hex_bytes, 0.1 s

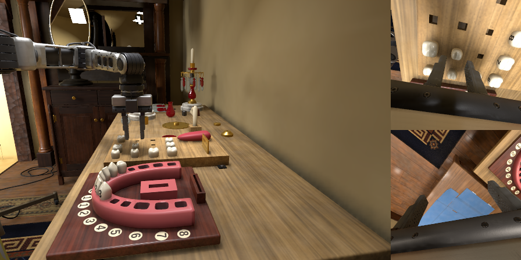R -328 10 202, 0 100 0, 46 0 89, 110. L -182 213 719, 0 100 0, 99 0 15, 35. Base. Camera 298, 0 26 97, 100 -1 0

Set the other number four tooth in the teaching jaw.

8008008008008008000008097FE8058027FF7EDAFA800800800
